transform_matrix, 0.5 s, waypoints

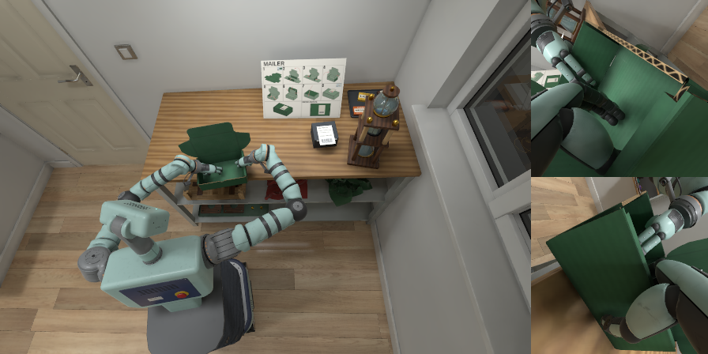R 528 -337 874, 37 12 -92, 1 99 13, 17, tips 13 28 103, 18 58 105, 3 58 105. L 516 -178 865, 24 -5 -97, 4 100 -4, 41, tips 10 -16 103, 16 -68 105, 3 -70 105. Base. Camera -166 -419 2001, 47 -1 -88, -16 -98 -8
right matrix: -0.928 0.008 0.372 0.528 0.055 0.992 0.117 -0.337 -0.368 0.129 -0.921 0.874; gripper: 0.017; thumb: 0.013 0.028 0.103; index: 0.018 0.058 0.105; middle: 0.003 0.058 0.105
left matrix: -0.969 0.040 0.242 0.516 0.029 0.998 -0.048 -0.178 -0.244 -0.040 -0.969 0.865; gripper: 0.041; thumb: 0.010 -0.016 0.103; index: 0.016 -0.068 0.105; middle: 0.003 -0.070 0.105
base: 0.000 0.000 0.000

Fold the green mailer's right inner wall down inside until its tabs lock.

right matrix: -0.929 0.009 0.370 0.529 0.059 0.990 0.125 -0.338 -0.366 0.138 -0.920 0.874; gripper: 0.000; thumb: 0.015 0.048 0.095; index: 0.017 0.039 0.099; middle: 0.004 0.048 0.102
left matrix: -0.970 0.040 0.239 0.517 0.032 0.999 -0.037 -0.177 -0.240 -0.028 -0.970 0.854; gripper: 0.048; thumb: 0.013 -0.009 0.104; index: 0.018 -0.069 0.105; middle: 0.003 -0.070 0.106
